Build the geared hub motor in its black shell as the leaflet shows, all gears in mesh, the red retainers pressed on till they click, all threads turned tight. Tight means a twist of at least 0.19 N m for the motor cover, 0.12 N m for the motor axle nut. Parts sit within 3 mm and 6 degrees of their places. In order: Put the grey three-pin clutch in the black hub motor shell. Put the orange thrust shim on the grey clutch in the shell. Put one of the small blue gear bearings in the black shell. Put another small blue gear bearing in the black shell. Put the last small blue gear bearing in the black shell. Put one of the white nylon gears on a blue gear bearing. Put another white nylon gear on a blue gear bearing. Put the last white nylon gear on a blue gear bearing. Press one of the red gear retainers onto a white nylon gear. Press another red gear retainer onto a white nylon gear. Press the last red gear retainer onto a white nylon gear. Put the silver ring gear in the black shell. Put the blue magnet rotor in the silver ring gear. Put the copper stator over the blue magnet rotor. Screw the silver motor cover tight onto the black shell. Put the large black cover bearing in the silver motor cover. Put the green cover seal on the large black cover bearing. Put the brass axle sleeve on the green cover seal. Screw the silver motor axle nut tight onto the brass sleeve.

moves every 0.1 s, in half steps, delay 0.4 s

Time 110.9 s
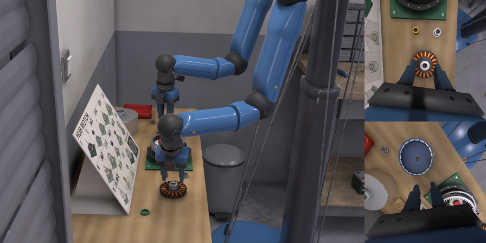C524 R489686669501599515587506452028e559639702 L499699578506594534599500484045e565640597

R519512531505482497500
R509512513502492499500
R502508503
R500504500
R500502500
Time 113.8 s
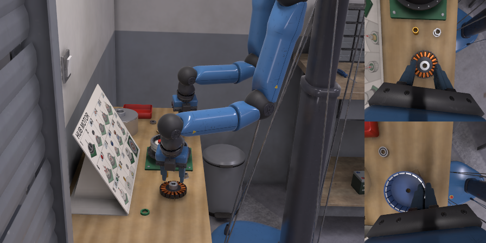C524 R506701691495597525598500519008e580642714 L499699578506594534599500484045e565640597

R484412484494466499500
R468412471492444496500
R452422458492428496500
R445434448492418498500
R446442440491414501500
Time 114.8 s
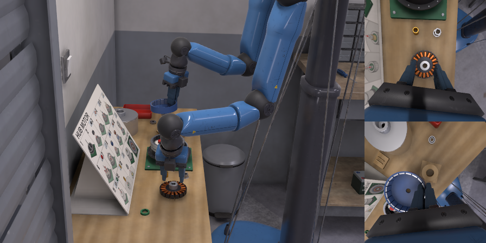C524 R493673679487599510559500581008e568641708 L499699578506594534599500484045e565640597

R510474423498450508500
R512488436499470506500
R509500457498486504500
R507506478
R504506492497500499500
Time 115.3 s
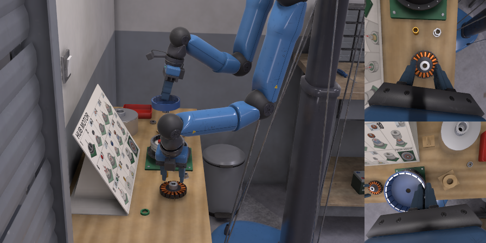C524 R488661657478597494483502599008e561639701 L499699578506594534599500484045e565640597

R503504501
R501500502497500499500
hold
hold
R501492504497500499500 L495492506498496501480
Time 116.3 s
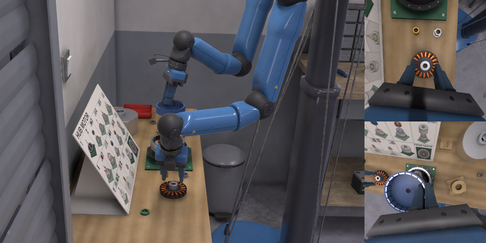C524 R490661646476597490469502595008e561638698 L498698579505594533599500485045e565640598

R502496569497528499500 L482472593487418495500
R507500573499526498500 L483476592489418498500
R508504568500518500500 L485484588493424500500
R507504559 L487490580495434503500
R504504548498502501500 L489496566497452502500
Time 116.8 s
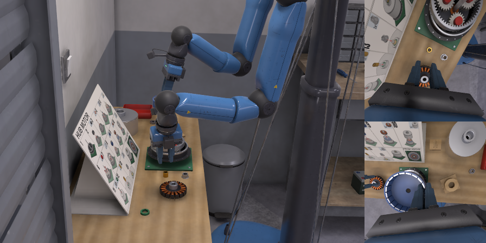C524 R488659657475597493481503598008e562639701 L491689595497597523594495533025e569641603

R505502538 L490500553499468503500
R504500527 L494506533501482502500
R503498515 L499510516500492500500
R502498506
L500504500
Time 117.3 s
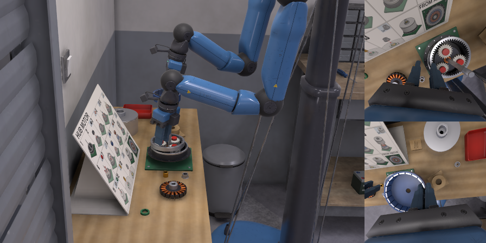C524 R489661675475597496495503600008e568641708 L487685618486599509555500584025e574642607

hold
hold
hold
L502506499499500498496
L502516499
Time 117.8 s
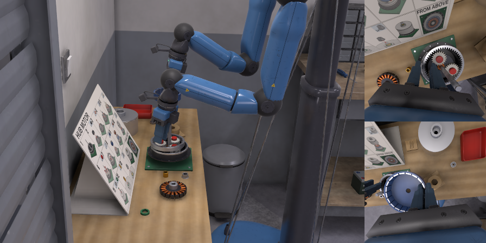C524 R489662679474597496495503600008e570641710 L486687623485599508547500588025e573641608

L500524500497500499500
L500528500
L502522499499502498500
L502514499
L500506500
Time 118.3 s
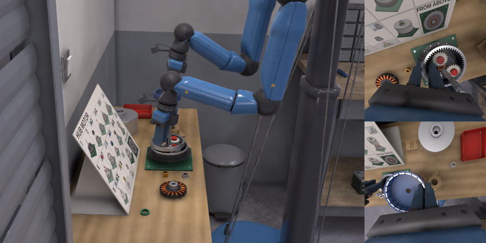C524 R489662679475597496495503600008e570641710 L486689623486599507547500588021e573641608

hold
hold
L500498500500498500478
hold
hold
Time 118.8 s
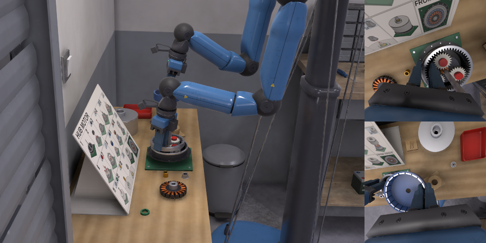C524 R489662679475597496495503600008e570641710 L486694623487599506548501588021e573641608

L503500501
hold
hold
hold
hold
hold
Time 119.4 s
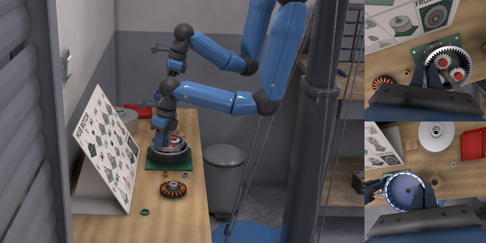C524 R489662679475597496495503600008e570641710 L485694623487599506547501588015e573641608

L500494500
L502490499
L502486499501500502500
L504484499
L508484497504498502500
L509486496506496501500
L508488497506498501500
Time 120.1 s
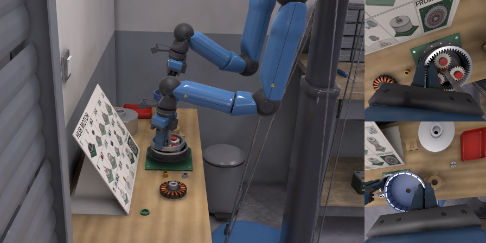C524 R489662679475597496495503600008e570641710 L486694623487599506547501588011e573641608

L506494498
hold
L501498502
hold
hold
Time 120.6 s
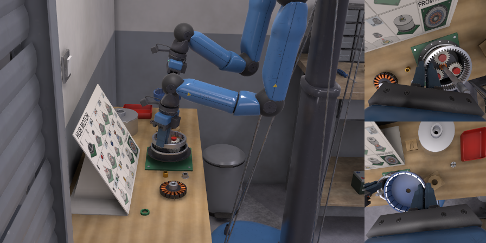C524 R489662679475597496495503600008e570641710 L487691622485599508546500589010e575642607

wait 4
L503496501
hold
hold
hold
L500500500
L498502501502502499500
L498504501
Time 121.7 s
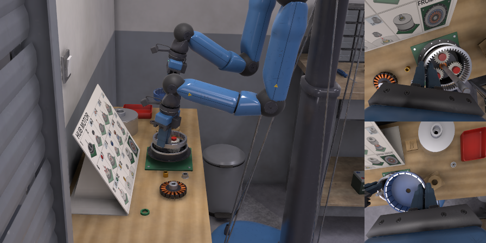C524 R489662679475597496495503600008e570641710 L488691622485599508546500589010e576642607

L501504502
L503504501
L503506501
L503508501
L500506500
L500506500
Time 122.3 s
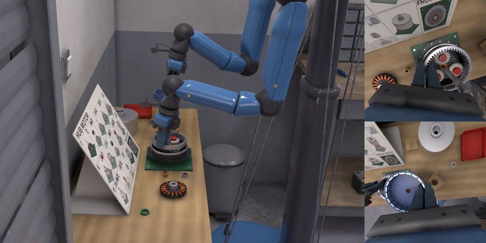C524 R489662679475597496495503600008e570641710 L487692622485599508547499588010e575642607

L503506501
L503504501
hold
L500498500
hold
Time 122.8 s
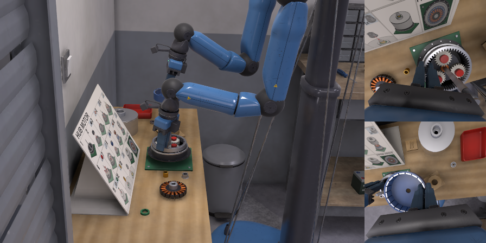C524 R489662679475597496495503600008e570641710 L487695622485599508547499588010e575642607

hold
L503498501500500500510
hold
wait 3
L501500502
hold
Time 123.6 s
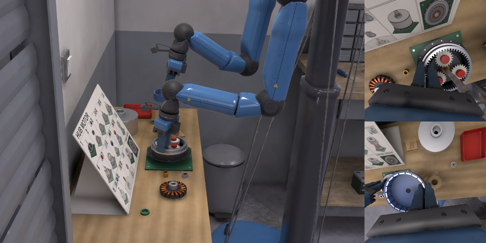C524 R489662679475597496495503600008e570641710 L487696622485599508547500588010e575642607

L500496500
L502492499
L502486499
L502482499
L500478500
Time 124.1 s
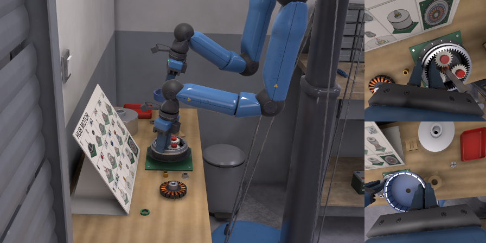C524 R489662679474597496495503600008e570641710 L487696622485599508547499588020e575642607

L501478502
L501482502
L500486500
L500490500
hold
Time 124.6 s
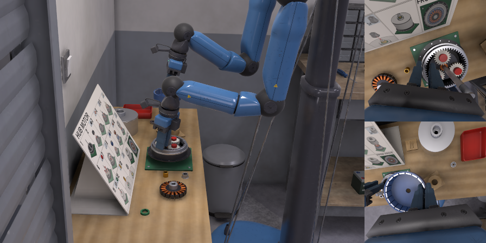C524 R489662679475597496495503600008e570641710 L487692622485599508547499588020e575642607

hold
hold
R502496489 L505500487501500502525
R501494477498498501500 L510502469
R503492459498492501500 L516506443502502503500
R502490440497488499500 L521508418502502506500
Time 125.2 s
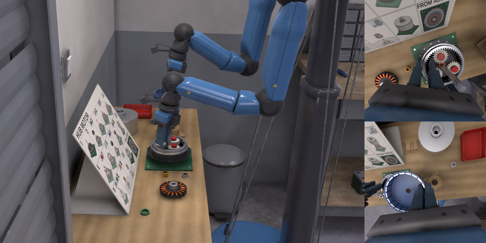C524 R489662679475597496495503600008e570641710 L487689622485599508547499588020e575642607

R503488420497484499500 L526512400504500509500
R504488410498482501500 L525516393507500514500
R504490414498482501500 L528520396506502515500
R505492426497486499500 L526524404505502514500
R505496443497490499500 L523522424504500509500
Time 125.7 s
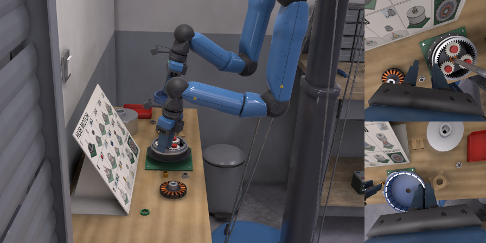C524 R490661671475597495490503599008e567641707 L490690610483598510547499588042e580642607

R503500462497494499500 L517520444502500506500
R501504480 L510516469
R502506492 L505512487
L502508496
R503500501
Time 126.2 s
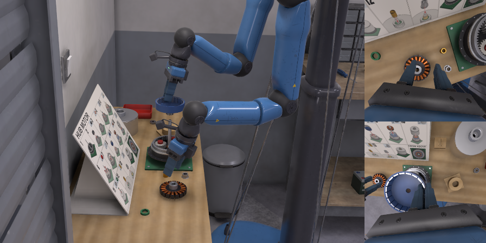C524 R490660649476597492476502597008e561638699 L497696583471594517548499588045e586642609

L500500500
hold
hold
R502500499500500500500
R502502499502502499500
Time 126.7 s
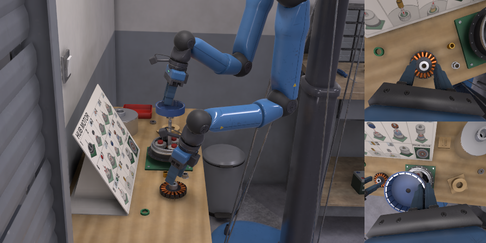C524 R490662646476597491475503597008e561638698 L499699579470594517548500587045e586642609

R502504499
R502506499
R503510501
R503512501
R501510502
R500506500
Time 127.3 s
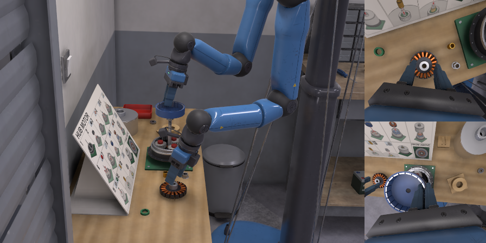C524 R491663646476597493476501597008e561638698 L498699579470594517548500587045e586642609

hold
hold
hold
hold
R502506499 L500508500
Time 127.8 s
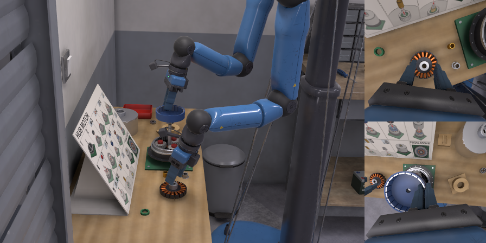C524 R491667646476597493475501597008e562639699 L498699579470594517548500587045e586642609

R502516499 L500516500
R503526501 L499522498
R500534500 L499526498
R500544500 L501522497
R503552501 L502514499
R503552501498500501500 L501506502
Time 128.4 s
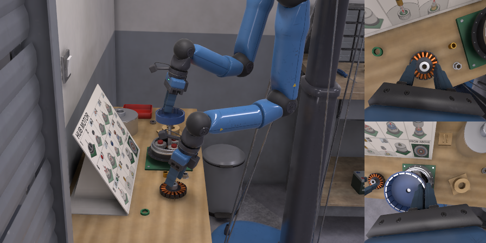C524 R491670646476597493475501597008e562639699 L498702579470594517548500587045e585642608

R502546499 L501502502
R500534500
R500522500
R502512499
R503508501
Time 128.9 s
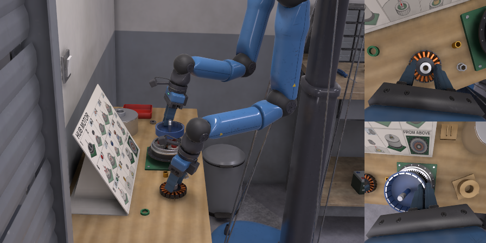C524 R491684646476597493475501597008e565640701 L498706578470594516548500588045e585642608

R500504500
R500502500
hold
hold
hold
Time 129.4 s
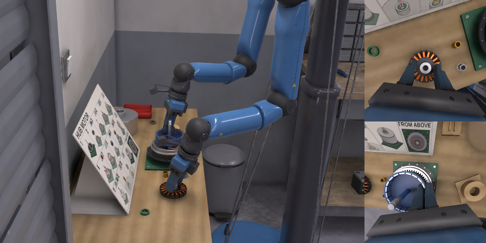C524 R491689646475597493475501597008e566640702 L498706578470594517548500588045e585642608

hold
hold
R501498497
hold
hold
R500500500500500500538 L501502502500500500460
L501502502500500500460
L501502502500500500460
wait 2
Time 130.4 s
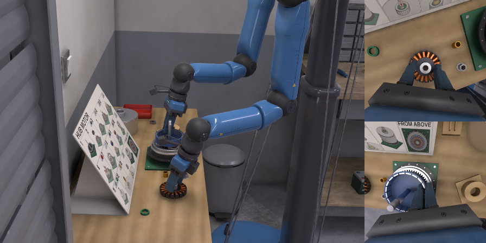C524 R491690646476597493475501597008e566640702 L498706578470594516548500588045e585642608

L499502498500500500467
hold
hold
R499498498 L500500500
R500490500 L500488500
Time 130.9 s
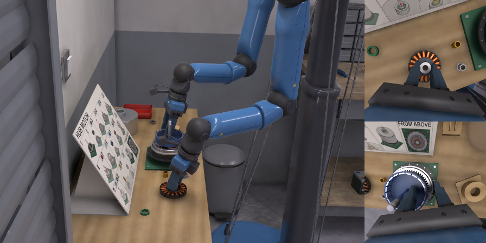C524 R491690646476597493475501597046e566640702 L498706579470594517548500588027e585642608

R498478504 L500472500
R490472517499502498500 L498440504
R476470531499504496500 L501410512
R456474550500510493500 L504400531500506500500
R439482564500514490500 L508404553500512500500
R429488573500518490500 L508412572501516502500
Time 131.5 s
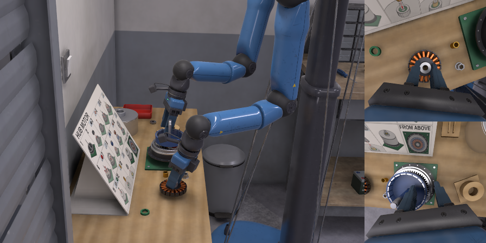C524 R490687647476597493475501597046e566640702 L498702578470594517548500588028e585642608

R424492577501520487500 L507420585501518502500
R426500576503520486500 L504426594501520502500
R426504576503522486500 L501430599501522502500
R425508574501522487500 L489440600503520501500
R424510572502520489500 L477450601503516501500
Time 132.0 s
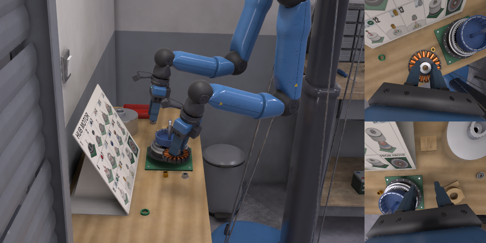C524 R475682663483598495488503599046e557638701 L500678592472594519556500583028e588642609

R427508567503518491500 L474466600501512502500
R433506558504514492500 L478480598
R449506545502510496500 L484492579
R464506532502506499500 L493500556
R481506518502504499500 L497504531
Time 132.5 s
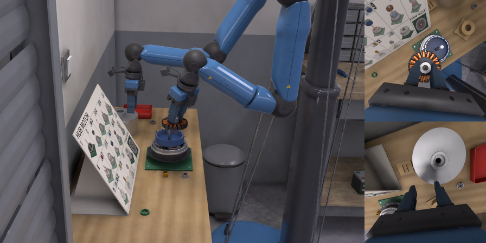C524 R453684683496600498508502600046e536629703 L497662619475594523569500572028e585642607

R493506507 L501504512
R498506501 L501502502
L500500500
hold
hold
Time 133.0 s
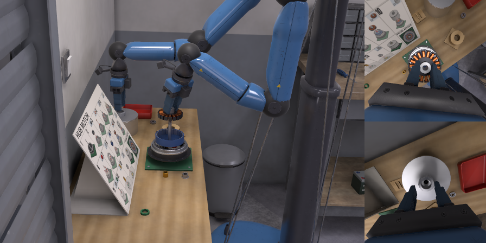C524 R442686693500600500516500599046e521619705 L494663635476594524570500571028e579642607

hold
hold
hold
R503498501
hold
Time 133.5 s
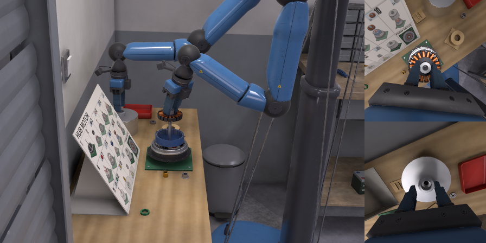C524 R442687693500600500516500599046e521619705 L494664635476594524570500571028e580642607

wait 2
L503500501500502500500
L504504499
L504506499
L502506499
L502508499
L503510501
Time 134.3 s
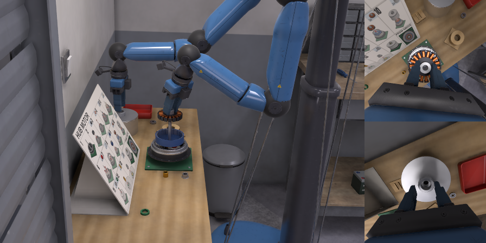C524 R442687693500600500516500599046e521619705 L494664635476594524571500571028e580642607

L503508501
L502506499
hold
hold
hold
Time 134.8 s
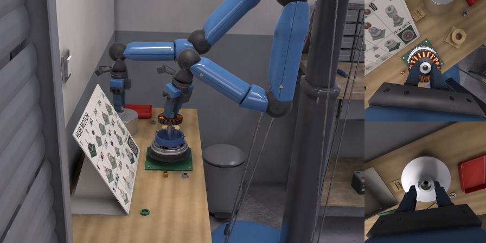C524 R442687693500600500516500599046e521619705 L494668635476594524571500570028e582642607

R503498501500500500516
hold
hold
hold
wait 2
R500502500 L503500501
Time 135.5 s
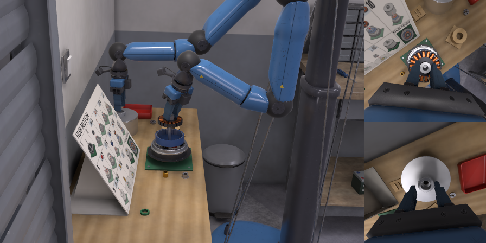C524 R442687693500600500516500599046e521619705 L494669635476594524571500570028e582642607

R501510502 L503508501
R502518503 L502516499
R502522503 L502522499
R501520502 L503530501
R501516502 L503540501
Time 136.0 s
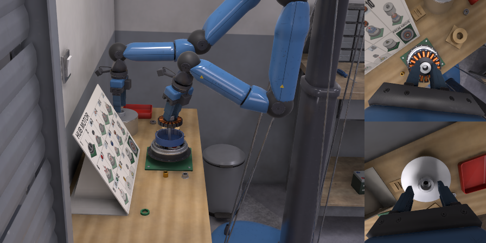C524 R442687693500600500516500599062e521619705 L494670635476594524571500570028e582642607

R500508500 L502540499
L502530499
L503518501
L503510501
L502506499
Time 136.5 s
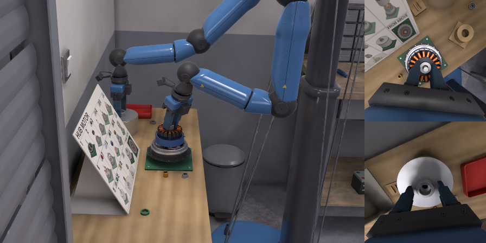C524 R442693694500600500516500599062e520618705 L494680635476594524571500570028e585642606

L502502499
L503500501
hold
hold
R500500500500500500460 L502502499500500500514
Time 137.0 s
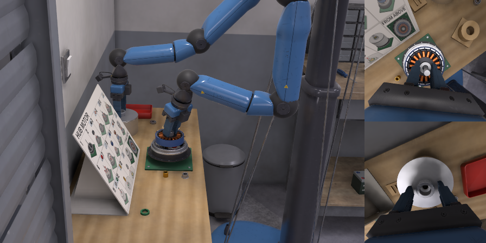C524 R442693694500600500516500599062e520618705 L494685635476594524571500570028e586642606

R501500502500500500460
R501498502500500500460
hold
R499500498500500500460
R500500500500500500460 L501502502
R500500500500500500490
R500500500500500500490
R500494500500504500490 L502500499
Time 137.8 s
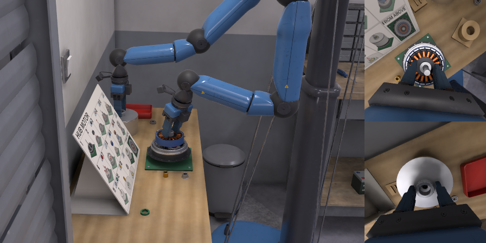C524 R443693694500600500516500599051e520618705 L494685635475594524571500570041e586642606

R502482499500510500500 L505494497
R508470504500530500500 L505486487
R521462512501556502500 L508478473
R534462518501576502500 L511478456
R540470519500586500500 L511480439500500500500
R541480520500590500500 L506486428
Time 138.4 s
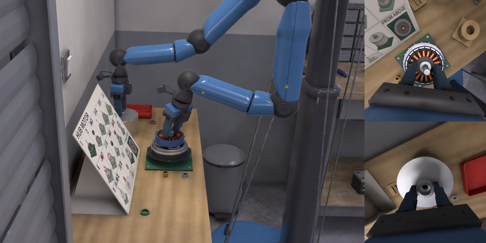C524 R443692694501600500519500598043e521619705 L494685635476594524571500570042e587642606

R538486520500592500500 L497494422
R534488518500592500500 L489502420
R533486516500592500500 L485506418
R534486513500594500500 L485508418
R534484511500594500500 L483508419
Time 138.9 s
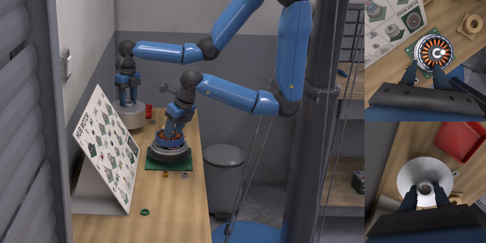C524 R451684699500600500580500561043e531627708 L496680621476594525571500570042e589642607

R534484511499592498500 L481508420
R532486512500592500500 L482508420
R531488510500592500500 L482508425
R531488510500592500500 L482506432
R531490513500592500500 L486506444
